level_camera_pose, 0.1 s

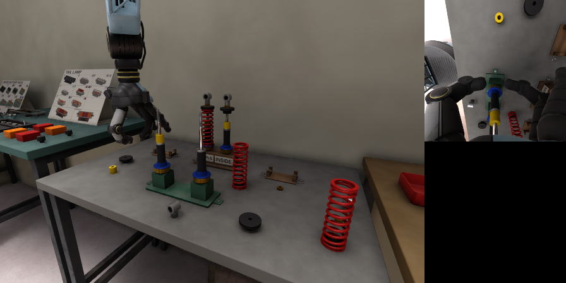R -238 199 651, 0 100 2, 45 -1 89, 34, tips 0 -30 157, 30 122 160, 0 28 160, -30 121 160. Camera 343, 0 30 95, 100 0 0
R440550413500600502545499589034t500500500i500500500m500500500r500500500

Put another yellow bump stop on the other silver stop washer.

R430556419500600502568498573035t500499500i500502498m500501500r500502498
